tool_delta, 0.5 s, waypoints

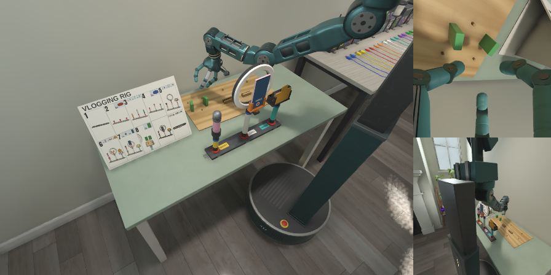R -23 694 978, -45 87 -20, -79 -50 -35, 56, tips 0 -36 153, 32 18 153, -32 18 153. Base. Camera 846, 0 76 65, 100 0 0

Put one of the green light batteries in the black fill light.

R508453524504514475499i500500500m500500500 B500500500
